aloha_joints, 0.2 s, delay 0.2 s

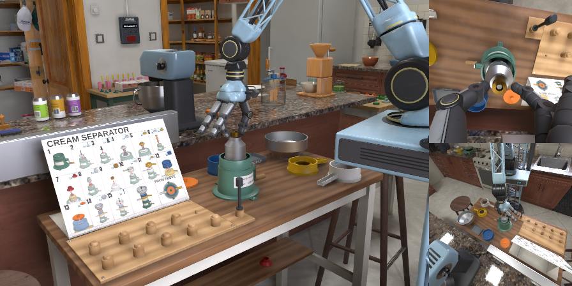R joints 2 26 13 119 -6 36 -69, 609 101 218, -1 5 -100, 11 99 4, 44, tips 0 -35 176, 30 125 157, 0 32 178, -30 124 157. Torso joints 563. Base. Camera -263 1158 573, 65 -71 -28, -74 -67 -3
[0.037, 0.457, 0.234, 2.074, -0.097, 0.624, -1.208, 0.29, 0.000, -0.035, 0.176, 0.030, 0.125, 0.157, 0.000, 0.032, 0.178, -0.030, 0.124, 0.157, 0.563, 0.000, 0.000, 0.000]

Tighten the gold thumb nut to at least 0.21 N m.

[0.194, 0.495, 0.439, 2.055, -0.276, 0.684, -1.868, 0.29, 0.000, -0.035, 0.176, 0.030, 0.124, 0.157, 0.000, 0.033, 0.178, -0.030, 0.124, 0.158, 0.563, 0.000, 0.000, 0.000]
